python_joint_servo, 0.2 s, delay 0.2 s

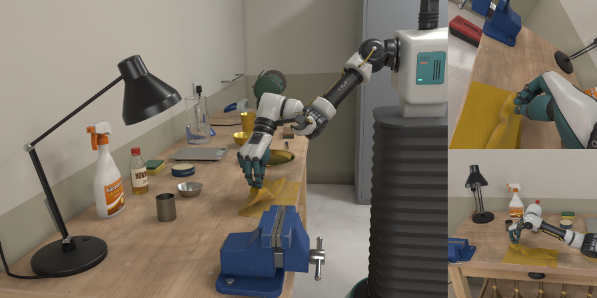R joints 28 40 85 26 -78 18, 538 -526 960, 0 -1 -100, 92 -40 0, 0, tips 14 41 126, 24 55 126, 6 56 127, -10 43 56, -22 42 50. Torso joints 370. Camera 1642 -343 1362, -94 -24 -26, -23 97 -6
arm.servo_j([0.496, 0.703, 1.477, 0.460, -1.355, 0.318])
arm.gripper.move(0.000)
arm.move_thumb(0.014, 0.041, 0.126)
arm.move_index(0.024, 0.055, 0.126)
arm.move_middle(0.006, 0.056, 0.127)
arm.move_ring(-0.010, 0.043, 0.056)
arm.move_little(-0.022, 0.042, 0.050)
torso.move(0.370)

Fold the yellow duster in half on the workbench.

arm.servo_j([0.505, 0.595, 1.424, 0.477, -1.277, 0.131])
arm.move_thumb(0.018, 0.068, 0.115)
arm.move_index(0.021, 0.043, 0.121)
arm.move_middle(0.005, 0.042, 0.119)
arm.move_ring(-0.010, 0.044, 0.056)
arm.move_little(-0.021, 0.041, 0.051)
